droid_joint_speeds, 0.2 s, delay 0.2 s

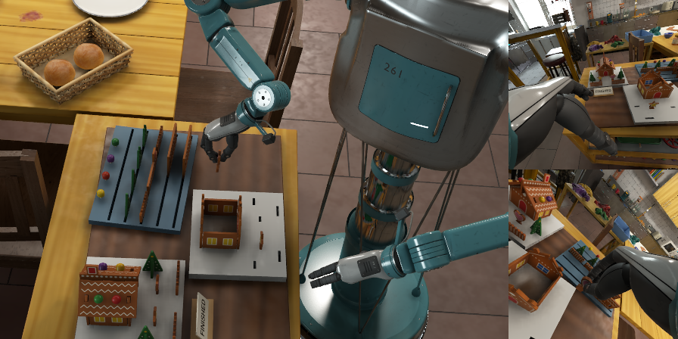R joints 48 65 -88 129 22 -100 133, 322 -351 195, 1 -2 -100, 47 -88 2, 2, tips 15 38 124, 21 54 125, 4 55 125. L joints 61 31 -77 78 94 -41 3, 499 45 242, -30 -40 -87, -79 61 -1, 96, tips 15 12 123, 21 -106 124, 4 -106 125. Torso joints 442. Base. Camera 1497 279 1624, -61 -28 -74, -49 87 8

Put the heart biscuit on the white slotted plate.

[-0.14, -0.73, -0.18, -0.36, -0.15, -0.25, 0.27, 1.00, 0.000, 0.000, 0.000, 0.000, 0.000, 0.000, 0.000, 0.000, 0.000, 0.00, 0.00, 0.00, 0.01, -0.01, 0.01, 0.01, 0.00, 0.000, 0.000, 0.000, 0.000, 0.000, 0.000, 0.000, 0.000, 0.000, 0.002, 0.000, 0.000, 0.00]
